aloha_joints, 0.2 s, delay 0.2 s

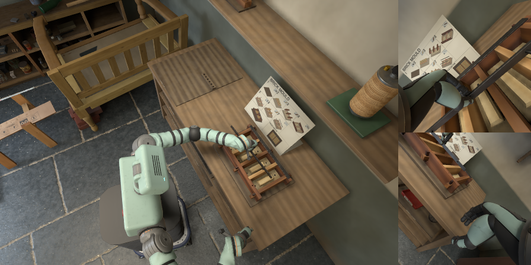R joints 52 90 -38 127 90 -68 57, 475 -274 142, -1 1 -100, 94 34 0, 36, tips 13 15 105, 17 63 105, 4 64 106. L joints 72 30 -32 76 62 -116 96, 675 156 129, 0 0 -100, -93 -38 -1, 1, tips 13 -31 104, 17 -43 106, 3 -45 105. Torso joints 194. Base. Camera 236 -358 1388, 12 48 -87, 97 -24 0
[1.262, 0.516, -0.566, 1.321, 1.081, -2.019, 1.675, 0.01, 0.013, -0.031, 0.104, 0.017, -0.043, 0.106, 0.003, -0.045, 0.105, 0.912, 1.572, -0.664, 2.225, 1.576, -1.184, 1.002, 0.45, 0.013, 0.015, 0.105, 0.017, 0.063, 0.105, 0.004, 0.064, 0.106, 0.194, 0.000, 0.000, 0.000]

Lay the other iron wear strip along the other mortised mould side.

[1.262, 0.517, -0.565, 1.323, 1.084, -2.021, 1.675, 0.00, 0.017, -0.046, 0.098, 0.017, -0.036, 0.102, 0.004, -0.043, 0.104, 0.913, 1.572, -0.664, 2.226, 1.575, -1.186, 1.004, 0.45, 0.013, 0.015, 0.105, 0.017, 0.063, 0.105, 0.004, 0.064, 0.106, 0.194, 0.000, -0.012, -0.006]
